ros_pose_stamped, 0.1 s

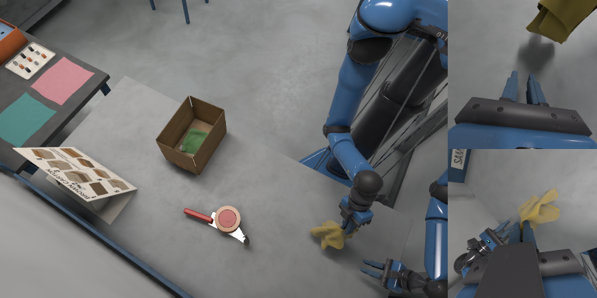R 486 5 221, 41 19 -89, -53 -75 -41, 9. L 536 145 80, 3 -68 -73, -100 -7 2, 22. Base. Camera 826 -233 1239, -35 -26 -90, -51 86 -5
right_pose: {position: {x: 0.4861, y: 0.0049, z: 0.2207}, orientation: {x: -0.919, y: 0.318, z: -0.168, w: 0.163}}
right_gripper: {position: 0.0087}
left_pose: {position: {x: 0.5364, y: 0.1452, z: 0.0797}, orientation: {x: 0.684, y: -0.630, z: 0.262, w: 0.258}}
left_gripper: {position: 0.0221}
base: {forward: 0.0000, left: 0.0000, turn_left: 0.000}

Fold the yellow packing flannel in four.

right_pose: {position: {x: 0.4882, y: 0.0013, z: 0.2305}, orientation: {x: -0.898, y: 0.365, z: -0.171, w: 0.179}}
right_gripper: {position: 0.0044}
left_pose: {position: {x: 0.5372, y: 0.1520, z: 0.0832}, orientation: {x: 0.687, y: -0.629, z: 0.262, w: 0.254}}
base: {forward: -0.0001, left: 0.0000, turn_left: 0.000}
